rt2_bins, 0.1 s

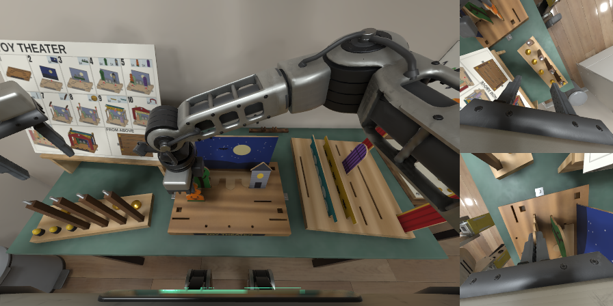R 320 104 124, 0 -1 -100, 100 -1 0, 3. L 289 330 286, 0 0 -100, -71 70 0, 60. Base. Head 0 52. Camera 115 0 531, 61 0 -79, 0 -100 0

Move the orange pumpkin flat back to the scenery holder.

0 128 128 132 128 128 128 254 128 128 128 128 128 128 117 128 128 128 128 128
